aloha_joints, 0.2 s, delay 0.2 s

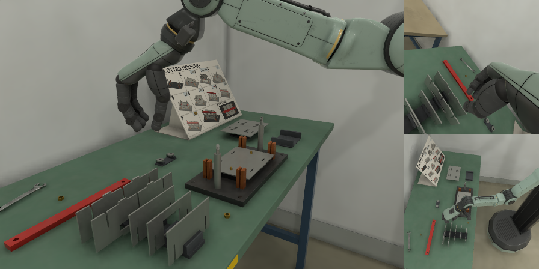R joints 4 34 77 -4 -74 0, 792 -56 221, -1 -7 -100, 99 -11 0, 18, tips 19 37 149, 27 74 150, 5 74 150, -17 75 146. Torso joints 788. Base. Camera 623 490 390, 10 -94 -33, -100 -10 -2
[0.078, 0.594, 1.336, -0.077, -1.286, 0.005, 0.16, 0.019, 0.037, 0.149, 0.027, 0.074, 0.150, 0.005, 0.074, 0.150, -0.017, 0.075, 0.146, 0.788, 0.000, 0.000, 0.000]

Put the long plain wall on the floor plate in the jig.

[0.041, 0.700, 1.155, -0.144, -1.210, 0.170, 0.16, 0.020, 0.037, 0.149, 0.027, 0.074, 0.150, 0.005, 0.074, 0.150, -0.016, 0.075, 0.146, 0.788, 0.000, 0.000, 0.000]
